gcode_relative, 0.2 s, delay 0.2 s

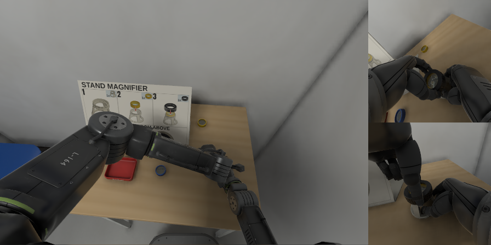R 409 -111 12, 40 66 -64, 86 -52 1, 10, tips 13 23 105, 13 54 105, 5 36 62, -8 34 56, -18 33 50. L 416 -98 57, 0 -1 -100, -100 -10 0, 50, tips 11 -6 104, 20 -69 105, 6 -69 105, -9 -36 47, -18 -35 43. Base. Head 0 54. Camera 125 -2 708, 59 0 -81, 0 -100 0

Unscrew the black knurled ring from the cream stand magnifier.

T1 G91 G1 X0.0 Y0.3 Z0.0 A0.0 B0.0 C0.0 S9.1
T1 M100 (little) -0.1 0.9 -0.3
T2 G91 G1 X0.0 Y0.0 Z0.0 A0.0 B0.0 C0.0 S35.3
